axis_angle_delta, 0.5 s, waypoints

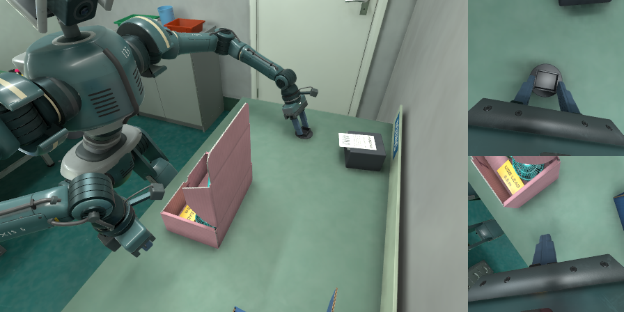R 363 -271 155, 0 20 -98, 95 -30 -6, 0. L 538 436 26, 41 -7 -91, -17 -99 0, 45. Base. Camera 700 -461 676, -35 66 -66, 90 42 -6

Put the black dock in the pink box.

right position: 0.0 0.0 0.0; gripper: 0.0
left position: 0.1 0.0 6.7; rotation: 0.51 -0.86 -0.10 0.1; gripper: 3.6
base: 0.0 0.0 0.0
